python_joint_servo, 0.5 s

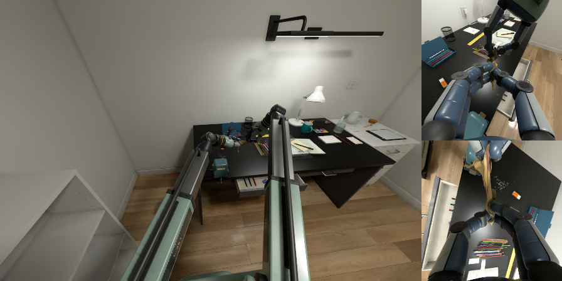R joints 22 104 275 27 -96 -40, 739 -336 1004, 26 38 -89, 87 31 39, 0, tips 0 -7 146, 12 5 148, -12 6 147. L joints -23 97 174 47 -50 36, 699 -252 1025, 43 -79 -44, -88 -48 0, 0, tips 0 7 147, 12 -5 148, -12 -5 147. Torso joints 549. Camera 47 -11 1535, 80 -9 -60, -11 -99 0
right.servo_j([0.391, 1.808, 0.275, 0.467, -1.683, -0.702])
right.gripper.move(0.000)
right.move_thumb(0.000, -0.007, 0.146)
right.move_index(0.012, 0.005, 0.148)
right.move_middle(-0.012, 0.006, 0.147)
left.servo_j([-0.399, 1.695, 0.174, 0.819, -0.868, 0.631])
left.gripper.move(0.000)
left.move_thumb(0.000, 0.007, 0.147)
left.move_index(0.012, -0.005, 0.148)
left.move_middle(-0.012, -0.005, 0.147)
torso.move(0.549)

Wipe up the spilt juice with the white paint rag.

right.move_thumb(0.000, 0.005, 0.141)
right.move_index(0.012, -0.005, 0.143)
right.move_middle(-0.012, -0.003, 0.143)
left.move_thumb(0.000, -0.006, 0.141)
left.move_index(0.012, 0.005, 0.143)
left.move_middle(-0.012, 0.003, 0.144)
